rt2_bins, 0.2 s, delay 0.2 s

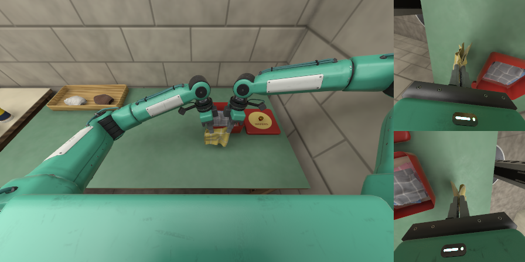R 486 -147 177, -20 10 -97, -98 0 20, 4. L 482 -65 177, -21 -27 -94, 98 0 -22, 4. Base. Head 0 54. Camera 129 -1 665, 58 0 -82, 0 -100 0

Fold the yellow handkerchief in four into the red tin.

0 137 111 125 127 139 128 242 137 111 126 128 138 128 242 128 128 128 128 128
